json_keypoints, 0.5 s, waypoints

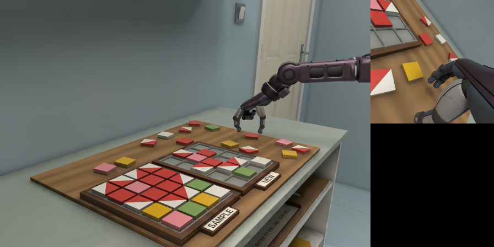R 608 -256 61, -1 0 -100, 91 42 0, 50, tips 12 8 105, 20 71 105, 6 71 105, -8 34 56, -18 33 50. Base. Camera 101 652 360, 62 -74 -27, -76 -65 4
{"arm": {"points": [608.4, -256.0, 181.4, 575.8, -270.6, 61.5, 639.7, -240.9, 61.2], "thumb": [12.4, 7.7, 104.6], "index": [20.3, 70.7, 105.3], "middle": [5.6, 70.8, 105.3], "ring": [-8.4, 33.8, 55.6], "little": [-18.1, 33.2, 49.5]}, "base": [0.0, 0.0, 0.000]}

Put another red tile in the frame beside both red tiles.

{"arm": {"points": [635.6, -322.0, 166.8, 605.8, -341.6, 46.9, 665.0, -303.2, 46.7], "thumb": [12.5, 6.9, 104.7], "index": [20.3, 70.8, 105.3], "middle": [5.5, 71.0, 105.3], "ring": [-8.4, 33.9, 55.2], "little": [-17.9, 33.2, 49.1]}}
